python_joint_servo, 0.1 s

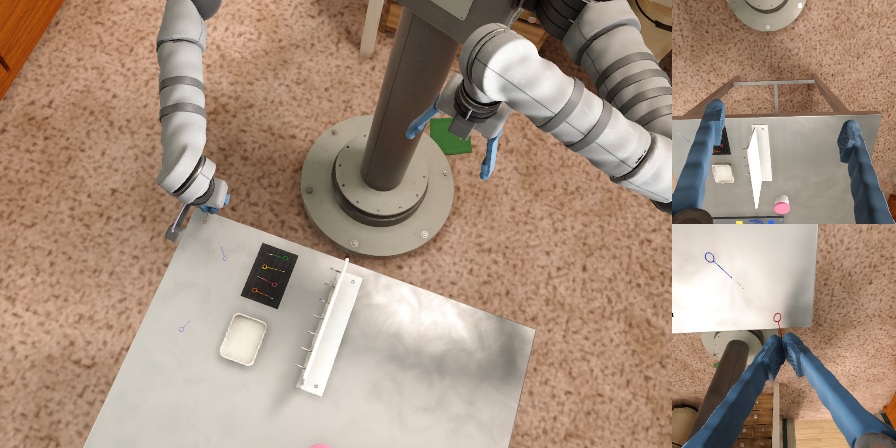R joints 75 16 -84 59 -139 115 -20, 612 -127 41, -16 -7 -98, 41 -91 0, 0. L joints 100 54 -72 130 -117 134 -144, 356 215 321, 0 0 -100, -11 99 0, 124. Camera 894 288 1243, -32 -15 -94, -59 80 8
right.servo_j([1.309, 0.279, -1.460, 1.032, -2.421, 2.015, -0.342])
right.gripper.move(0.000)
left.servo_j([1.751, 0.950, -1.254, 2.271, -2.047, 2.340, -2.511])
left.gripper.move(0.124)

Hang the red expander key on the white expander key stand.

right.servo_j([1.326, 0.252, -1.465, 0.981, -2.414, 2.016, -0.367])
